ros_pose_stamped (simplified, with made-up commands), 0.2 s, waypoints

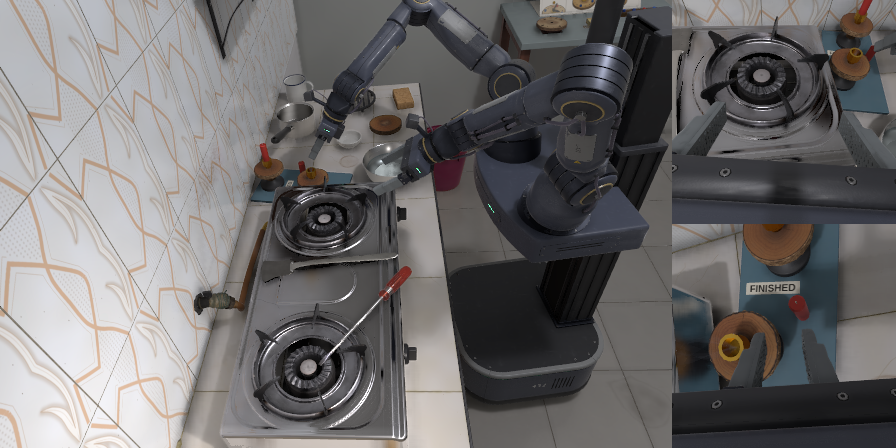R 622 -220 124, 54 3 -84, -20 -96 -17, 33. L 456 65 230, 78 -25 -57, -31 -95 0, 106. Base. Camera 569 955 932, 1 -73 -69, -99 8 -11
right_pose: {position: {x: 0.6223, y: -0.2202, z: 0.1241}, orientation: {x: -0.952, y: 0.122, z: -0.277, w: 0.054}}
right_gripper: {position: 0.0327}
left_pose: {position: {x: 0.4564, y: 0.0649, z: 0.2302}, orientation: {x: 0.876, y: -0.136, z: 0.456, w: 0.072}}
left_gripper: {position: 0.1063}
base: {forward: 0.0000, left: 0.0000, turn_left: 0.000}

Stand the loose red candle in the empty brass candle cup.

right_pose: {position: {x: 0.6192, y: -0.2302, z: 0.1214}, orientation: {x: -0.944, y: 0.058, z: -0.319, w: 0.059}}
left_pose: {position: {x: 0.4564, y: 0.0650, z: 0.2302}, orientation: {x: 0.876, y: -0.136, z: 0.456, w: 0.072}}
base: {forward: -0.0001, left: 0.0000, turn_left: 0.000}
